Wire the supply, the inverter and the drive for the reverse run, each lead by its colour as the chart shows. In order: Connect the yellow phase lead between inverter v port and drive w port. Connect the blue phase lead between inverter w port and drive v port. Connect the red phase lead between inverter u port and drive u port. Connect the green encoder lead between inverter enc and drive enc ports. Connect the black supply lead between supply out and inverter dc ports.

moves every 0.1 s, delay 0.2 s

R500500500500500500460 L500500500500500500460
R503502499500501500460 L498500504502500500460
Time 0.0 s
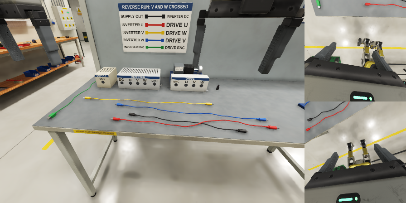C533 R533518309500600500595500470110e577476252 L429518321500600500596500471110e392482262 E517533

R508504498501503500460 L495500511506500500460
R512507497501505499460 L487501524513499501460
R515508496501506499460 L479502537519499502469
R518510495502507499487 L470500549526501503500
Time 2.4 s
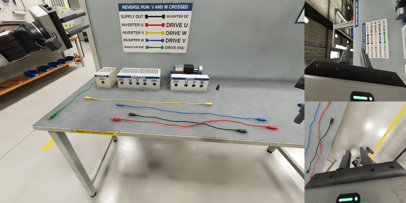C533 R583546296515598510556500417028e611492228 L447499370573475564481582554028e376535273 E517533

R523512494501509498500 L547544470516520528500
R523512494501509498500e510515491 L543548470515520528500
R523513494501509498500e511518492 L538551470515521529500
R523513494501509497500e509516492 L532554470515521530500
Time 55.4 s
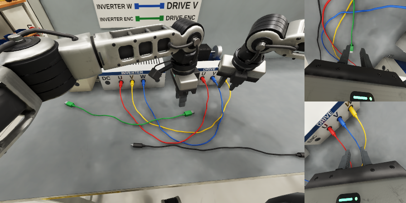C546 R563573340513594532592500461030e613518280 L515577326508600502490499599031e444524294 E489546

R484505492500513500500 L446500506499507507500
R483505492500513500500 L446499506500507506500
R484505493499512500500 L445499506500506506500
R484505493500512500500 L445500505500506507500
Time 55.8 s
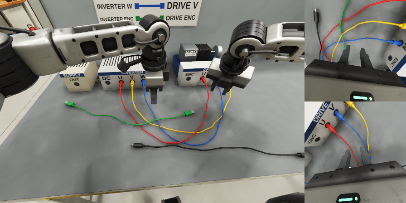C546 R556576336519594529583500444030e608515287 L492576329499600500500500600031e427523293 E489546

R484505493500512500500 L446500505500507507500
R483505492500512500500 L446499505500507506500
R483505493500512501500 L445499506500507506500
R484505493500512501500e484495513 L446500506501507506500
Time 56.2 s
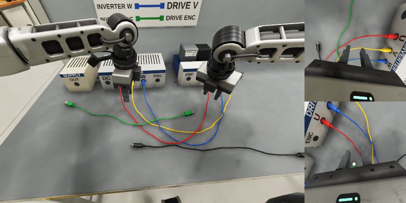C546 R549578333524594525572500430030e601514295 L468576331490599501511500599031e412521288 E489546

R484506492500512500500 L446500506501507506500
R484505493500512500500 L446499505501507506500
R484505493499512500500 L445499505501506506500
R484505493500512500500 L446499506502506506500
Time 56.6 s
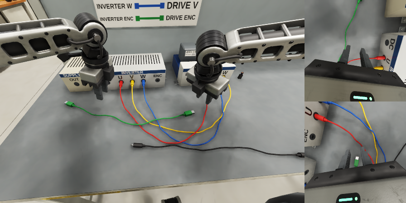C546 R542580330528594520558500418030e594513301 L445576333482598504521500598031e400520281 E489546

R484505492500512500500 L446501506502507506500
R484505492500512500500 L449507505502508507500
R485505494500511500500 L454513505502507507500
R488504495500509500500 L471518503502505505500
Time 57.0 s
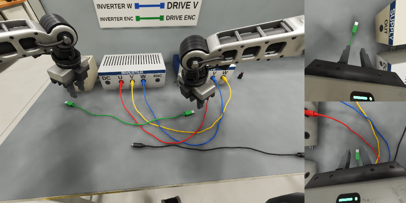C546 R535582327531594514542500409030e586513306 L421576336474596509531500595031e390521273 E489546

R492503496500506501500 L488519502501504503500
R496501498500503501500 L498512500
R499500499500501500500 L501504500
R500500500
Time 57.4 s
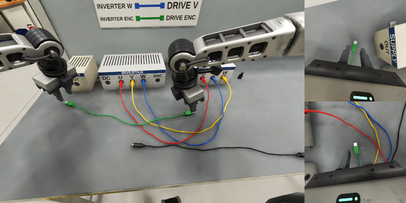C546 R531584325532594511531500405030e582514308 L411583337469594512538500592031e387523271 E489546

hold
L500500500
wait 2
R500505500500502500500 L500505500501499500500
R501512499500503500500 L500512500501498500500
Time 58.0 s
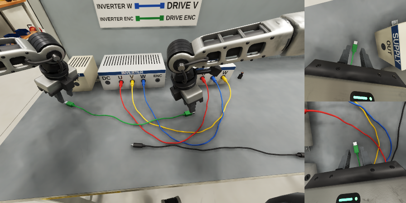C546 R531584325533594511530500405030e582514308 L411584337469594513538500592031e387523271 E489546

R501518499500504500500 L500518500500497500500
R501521500500504500500 L501521500
R501518500 L500517500
R500511500 L500512500
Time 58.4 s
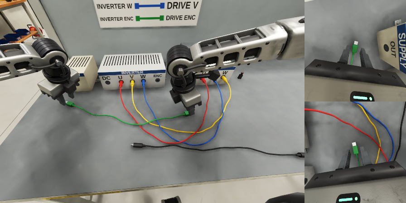C546 R531589324533594509525500403030e581517309 L411589337468594512535500594031e388527272 E489546

R500506500 L500506500
R500503500 L500504500
hold
hold
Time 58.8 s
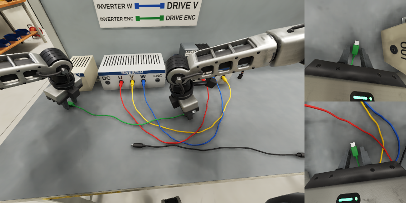C546 R531594325533594508524500403030e580519309 L411594337468594512535499594031e388528272 E489546

R500502501500500500469 L500502500500499500469
hold
L500503501500500500500
hold
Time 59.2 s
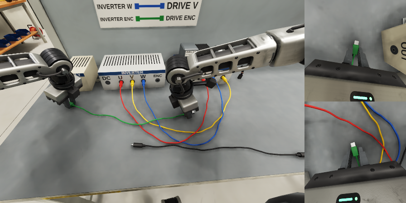C546 R531594325533594508524500403016e580519310 L411593337468594512534499594016e388528272 E489546

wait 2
R500492501500497500500 L500495501500502500500
R501481501500493500500e504487496 L500485501500505500500
R501468503500488500500e508480493 L502470501500508500500
R503463507500484500500 L507462501500511500500
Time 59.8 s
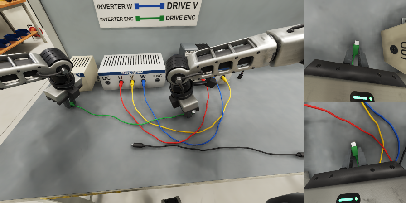C546 R531591325533594509527500404016e581516308 L411592336468594513536500593016e387527271 E489546

R505470513500482500500 L519467503500514500500
R506482519500481500500 L530478506499516500500
R507492523500481500500 L540490508499516500500
R508497525500481500500 L544497510500515500500e520495518
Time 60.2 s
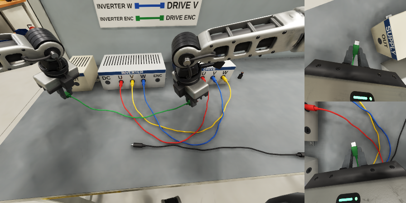C546 R533578329530594517550500413016e586511305 L416578338471594518553499585016e388521272 E489546

R509500524500481500500 L546500510500516500500e523495519
R509501523500481500500 L546501510500516500500
R509501521500481500500 L546501509500515500500
R509500519501480500500 L546501509501515500500
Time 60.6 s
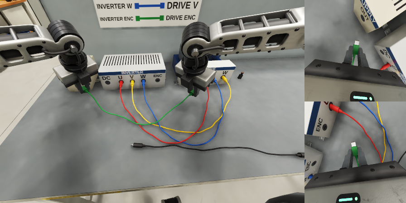C546 R536577339524594524572500431016e591512302 L435576342476594524571500570016e398519280 E489546

R510501517501480500500 L546501510501516500500
R509501516500481500500 L546501510500516499500
R509501516500481500500 L546500510500516499500
R509500515500481500500e510501492 L546500509500516500500
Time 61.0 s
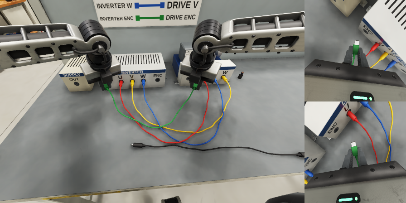C546 R540577347515594531589500454016e596514299 L455577346482594530585500552016e409520287 E489546

R510500514500481500500e511501491 L546501509500515500500
R510501513500481500500e511503491 L546501509500515500500
R510501513500481500500e510505492 L545501509501516500500
R509501512500482500500e508504493 L544500509501515500500
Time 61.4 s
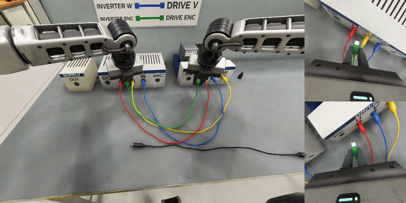C546 R544577354506594533598500481016e601515295 L475578350489594532595500531016e424521292 E489546

R507500509500485500500 L537500508500512499500
R505500506501490500500 L527500506500509499500
R502500503501495500500 L514500503501505500500
hold
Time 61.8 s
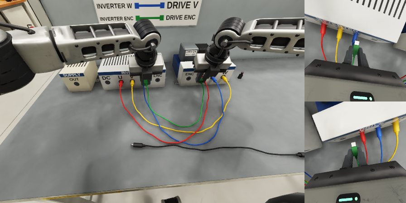C546 R548577358498594534600500505016e603516293 L492577354496594534599500511016e436522294 E489546

hold
R500500500
hold
hold
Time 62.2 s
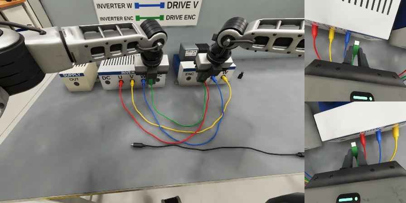C546 R548578358497594535600500508016e604516293 L494577354497594535600500508016e437522294 E489546

hold
R492505501 L507505502
R485510502 L514510504499500500500
R482513502 L518514506
R482513502 L517513506
R487509502501499500500 L513509504
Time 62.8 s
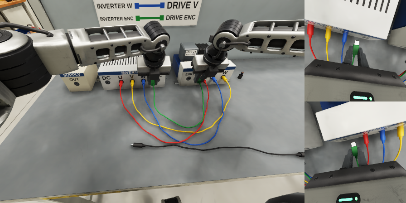C546 R544580359497594534600500508016e600517296 L498580355497594534600500509016e443525294 E489546

R493505501 L507505502
R497502502 L503501503
R498500504 L500500505
R499499506 L499500506
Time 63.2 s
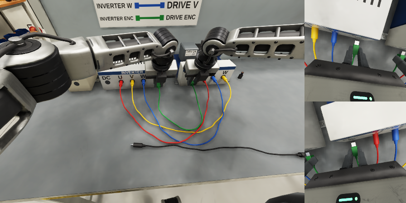C546 R539584360497594535600500509016e597518299 L503584357497594534600500508016e448526294 E489546

R500500506 L500500505
R500500505 L500499505
R500500505 L500500505
R499500508 L499500508
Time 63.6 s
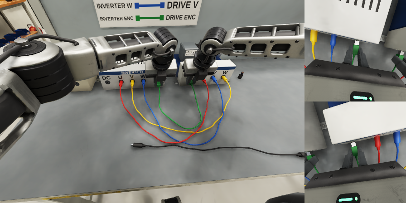C546 R539584362497594535600500509016e596518300 L503584359497594534600500509016e450527294 E489546

R499500510 L499500510
R499500512 L499500512
R499500513 L499501513
R499500513 L499501514
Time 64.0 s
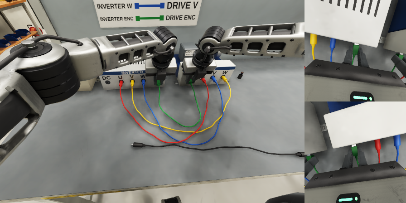C546 R539584364497594534600500509016e595518301 L503584361497595532600500509016e453527294 E489546

R499500510 L498501515
R499500510
L499501511
hold
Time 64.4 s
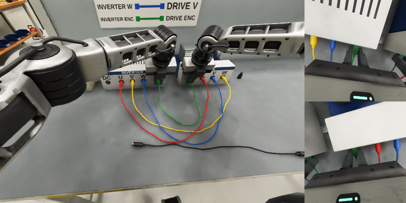C546 R539584366498594533600499509016e594518303 L503584363497595531600501509016e455528294 E489546

hold
R499500506502500501500 L499501507
R500500503 L500501503502500499500
R500500500501500501500 L500501500
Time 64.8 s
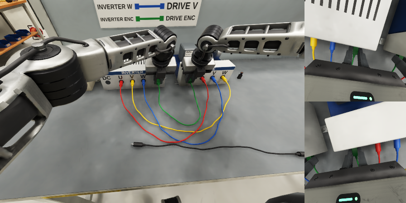C546 R539584366498594533600500509016e594518302 L503584363497595532600501508016e454528294 E489546

R500500498 L500500498
hold
L500500498
hold
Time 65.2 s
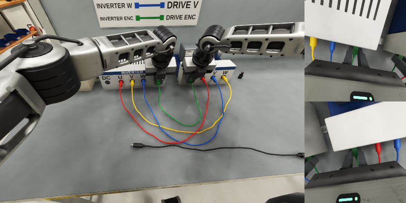C546 R539584364497594534600500509016e595518300 L503584362497594533600500508016e451527294 E489546

hold
R500500499499500500515 L500500498499500500515
L500500499
R500500500
hold
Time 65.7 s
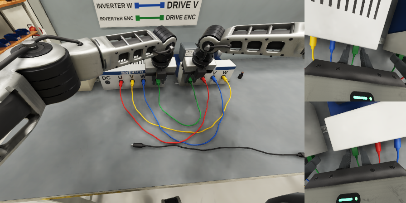C546 R539584365497594534600500509031e595518301 L503584362498594533600500508031e452527294 E489546

hold
hold
R500496498500503500497 L500497499500498500497
R501492495500507499500 L500493496500495500500
R504487491501512499500 L500488491500490500500
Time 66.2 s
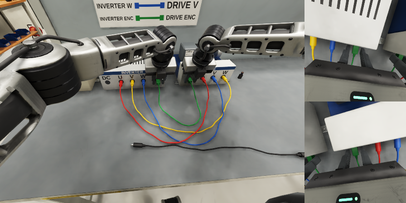C546 R539584365497594534600500508031e595518301 L503584362497594533600500509030e452527294 E489546

R507485486501516500500e504489495 L498486487500486500500
R513486481500517500500 L497487482500485501500
R518490477499518500500 L495490479500484501500
R525496473500518500500 L494495476500484500500
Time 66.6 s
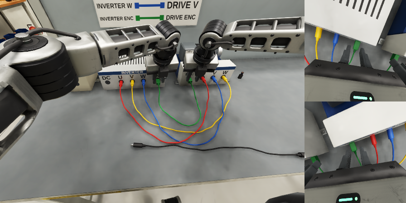C546 R541578360504594534599500489028e597514298 L502579357492594532597500525028e450523294 E489546

R530499469500518500500 L493497474500484500500
R532499467500518500500 L492499472500483500500
R532500467499518500500 L492500471500483500500
R532500468499518500500 L492501471500484500500
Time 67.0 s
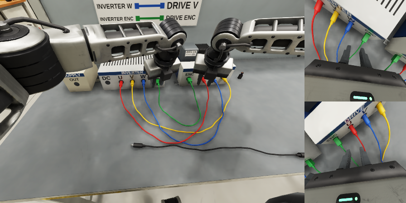C546 R552577348513594532593500463028e606516289 L500577346484594530588500547028e445520294 E489546

R532501468500518500500 L491500471500484500500
R532501467500518499500 L491501471499484500500
R532502467499518499500 L492502471499483500500
R532502467499518500500 L492503470500483500500
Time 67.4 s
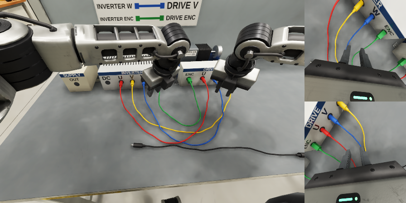C546 R566577333520594528580501440028e616520277 L496577334478594526574499567028e440519294 E489546

R532503466500518500500 L492503470500484500500
R532504466500518500500 L492503470499484500500
R532505466499518499500 L492504470499483501500e496494499
R532505465499518499500e507522458 L491506469500483501500e497494499
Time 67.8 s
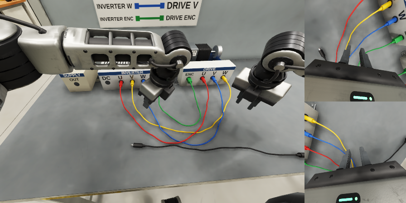C546 R580578319527594521561501421028e623527261 L492578321472594520556499583028e437520294 E489546

R532505465500518500500 L491506469500484500500e495496499
R531506465500518500500e501520454 L492506469499484500500e496493499
R532506465499518499500e498507454 L492506469499484500500e497491498
R532507465499518500500e496497453 L492506469500484500500e496496499
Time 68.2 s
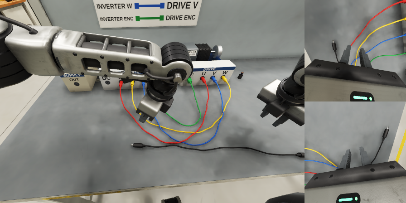C546 R593580304531594513537501407028e625537241 L489580308468594512534500594028e435516294 E489546

R530507467500517500500e494490455 L492507471500485500500
R524505474500514499500e494488467 L494506478500488500500
R516503483500509499500e495492479 L496504486500492500500
R508502492500505500500 L498502493499496500500
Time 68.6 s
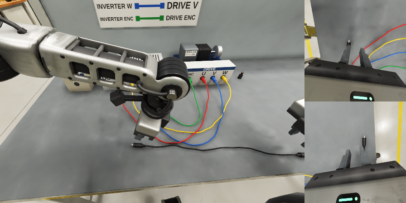C546 R607583290534594504512500401028e622534223 L485583295466594505512499599028e433516293 E489546

R503501497
hold
hold
hold
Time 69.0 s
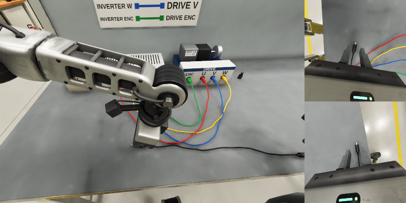C546 R610584286534594502506500400028e622533220 L485584292466594502507500600028e433517293 E489546

R501505499500502500500 L500505500
R502512497500504500500 L500512500
R502518497500505500500 L501518500
R502521497500505500500 L501520500
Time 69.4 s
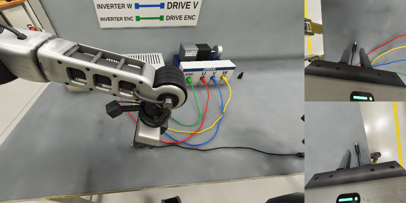C546 R610586286534594501503500400028e622533220 L485586292466594502507500600028e433518293 E489546

R501517498500503500500 L500517500
R500512499 L500512500
R500507500 L500507500
L500503500
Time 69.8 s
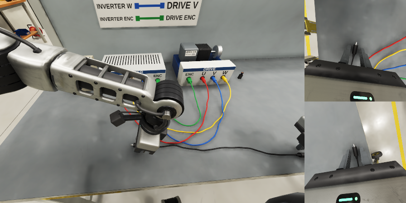C546 R611593285534594499498500400028e622532220 L485593292466594502507500600028e434522294 E489546

R500502500 L500502500
R500502500500500500472 L500502500500500500472
hold
hold
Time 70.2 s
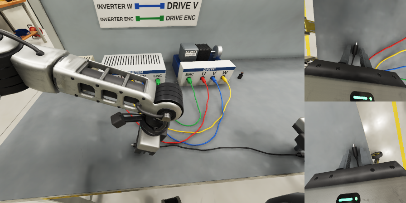C546 R611594285534594500498500400013e622532221 L485594292466594502507500600013e434522294 E489546

hold
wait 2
R500492503500497500500e499504500 L500498501500502501500
R499481507500493500500e500503499 L499492503500503501500
R496468511500488500500e501501503 L499481506500506500500
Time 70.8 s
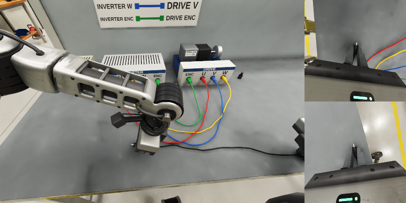C546 R611593285534594500500500400012e622532220 L485593292466594503508500600012e435522294 E489546

R491461515499484500500e504496510 L498474508500508500500
R478468521500483500500e506492526 L496471511500510500500
R465482526500484500500 L493472514500511500500
R457493528500485500500 L486478518500512500500
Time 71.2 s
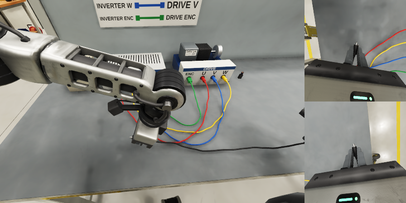C546 R606578292533594507521500402012e623531225 L484583296466594507519500598012e432516293 E489546

R454498527500486500500 L481486520500512500500
R453500526500488500500 L476494522500512500500
R453501526500488500500 L474498523500512500500
R453501526500488501500 L473500524500512500500
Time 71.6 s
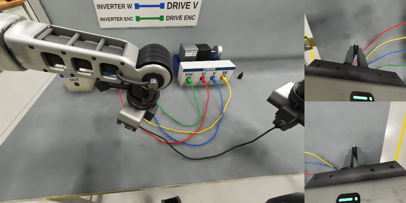C546 R587577303532594514540500409012e625528250 L476577304468594513537500593012e423512291 E489546

R454501526500488501500 L473500524500512500500
R454501526500487501500 L472500523500512500500
R453500525500487500500e473492551 L472501522501512501500
R452500523500487500500 L472501521501513500500
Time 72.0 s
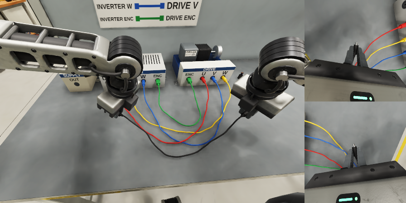C546 R567577314528594519557499418012e617527275 L465577314471594518553500585012e412512287 E489546

R452500522501487500500 L472500520500513500500
R451501521500487501500 L471500520500512500500
R451501521500486501500 L472501518500512500500
R450500520500486501500 L472501517500513500500
